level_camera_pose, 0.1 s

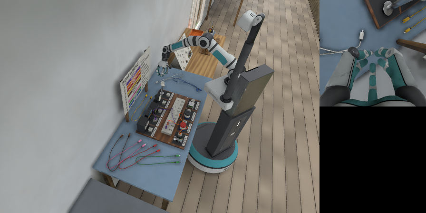R 63 1279 1530, -20 94 -29, -96 -12 26, 27, tips 0 -21 146, 21 -7 147, 12 18 147, -13 17 146, -21 -7 147. Base. Camera 2196, 3 76 65, 100 -4 0
R516820633480594471404488526027t500500500i500500500m500500500r500500500l500500500 B500500500

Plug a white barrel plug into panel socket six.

R517820635470589465412488546027m500500499
